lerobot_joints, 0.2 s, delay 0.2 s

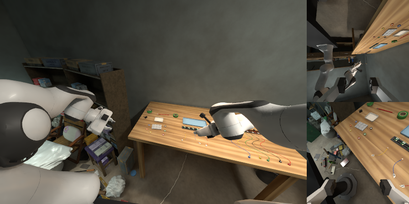R joints 1 -24 7 156 74 39 92, 486 -248 235, 38 63 -68, 67 -69 -26, 80. L joints -16 -20 -6 147 52 79 46, 447 358 267, 10 -82 -57, 99 6 9, 42. Camera -74 10 743, 88 9 -47, 11 -99 0
{"right_j1.pos": 1.1, "right_j2.pos": -23.6, "right_j3.pos": 6.7, "right_j4.pos": 156.0, "right_j5.pos": 74.3, "right_j6.pos": 39.0, "right_j7.pos": 92.2, "right_grip.pos": 100, "left_j1.pos": -16.5, "left_j2.pos": -19.6, "left_j3.pos": -5.9, "left_j4.pos": 147.2, "left_j5.pos": 52.3, "left_j6.pos": 78.7, "left_j7.pos": 45.8, "left_grip.pos": 53}

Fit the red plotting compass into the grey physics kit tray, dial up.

{"right_j1.pos": 1.1, "right_j2.pos": -23.6, "right_j3.pos": 6.6, "right_j4.pos": 156.0, "right_j5.pos": 74.3, "right_j6.pos": 39.0, "right_j7.pos": 92.2, "right_grip.pos": 100, "left_j1.pos": -9.0, "left_j2.pos": -11.9, "left_j3.pos": 4.0, "left_j4.pos": 142.7, "left_j5.pos": 51.4, "left_j6.pos": 66.1, "left_j7.pos": 42.3, "left_grip.pos": 41}
